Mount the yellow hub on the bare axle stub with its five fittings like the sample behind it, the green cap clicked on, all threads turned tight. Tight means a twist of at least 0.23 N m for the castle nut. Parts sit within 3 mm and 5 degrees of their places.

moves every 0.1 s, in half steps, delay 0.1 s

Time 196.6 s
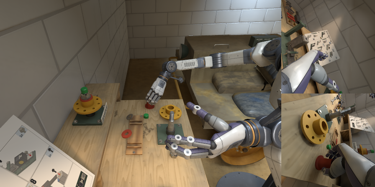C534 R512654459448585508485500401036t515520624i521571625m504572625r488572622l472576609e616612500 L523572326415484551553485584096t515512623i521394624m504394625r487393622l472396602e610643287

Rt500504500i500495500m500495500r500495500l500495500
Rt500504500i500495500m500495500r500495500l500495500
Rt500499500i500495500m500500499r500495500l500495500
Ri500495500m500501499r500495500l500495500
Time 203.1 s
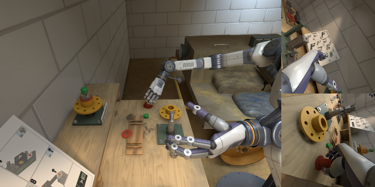C534 R509654459447584508485500401034t515521625i521571625m504571625r487569622l472573609e614613499 L523572326415484551553485584096t515512623i521394624m504394625r487393622l472396602e610643287

Rt500505500i500495500m500495500r500494500l500495500
Rt500502500m500499500r500494500l500495500
Rt500500499i501495500r500499499l500495500
Ri501495500l500495500
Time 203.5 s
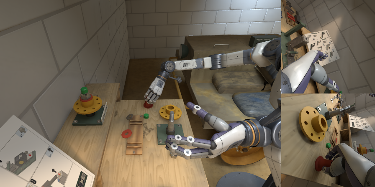C534 R509654459447584508485500401028t515523625i521566625m504568626r487564623l472567609e614613499 L523572326415484551553485584096t515512623i521394624m504394625r487393622l472396602e610643287

Ri500495500l500495500
Rt500501500i500495500l500495500
Ri500495500l500495500
Ri500497500l500495500
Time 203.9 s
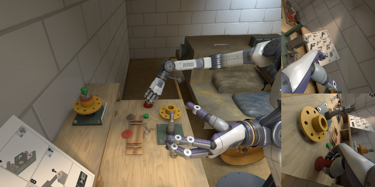C534 R509654459447585508485500401027t515522624i521560626m504568626r487565621l472560609e614613499 L523572326415484551553485584096t515512623i521394624m504394625r487393622l472396602e610643287

Rt500506499i500499499m500498499l501501500
Rt500507499i500498499m500497499
hold
R500498500t500507499i499497499m500497499l500499500
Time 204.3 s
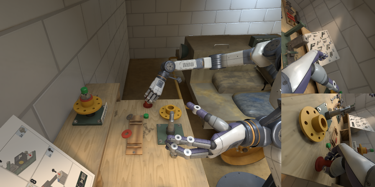C534 R509654459447585508485500401022t516525624i521558625m504567625r487565621l473560609e614613499 L523572326415484551553485584096t515512623i521394624m504394625r487393622l472396602e610643287

R500486500t500507498i499497499r501499500l500499500
R500468497t500508498i500496499m500496499r501498500
R504448488t500506499m500498500r500499500
R511436475t500505499i500497499m500498500r500499500l500499500
